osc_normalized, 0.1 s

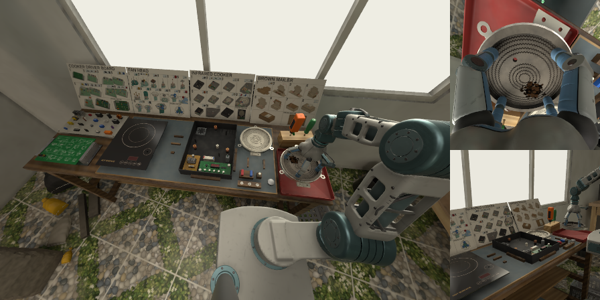R 408 -192 117, 0 1 -100, 41 91 1, 135, tips 0 -78 160, 77 0 160, 0 76 160, -77 0 160. Base. Head 3 55. Camera 12 167 761, 57 3 -82, 5 -100 0

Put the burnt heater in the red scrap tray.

[-0.010, -0.066, -0.056, 0.000, 0.000, 0.000, -1.00, 0.000, 0.000, 0.000, 0.000, 0.000, 0.000, 0.000, 0.000, 0.000, 0.000, 0.000, 0.000, 0.000, 0.000, 0.000, 0.000, 0.000]
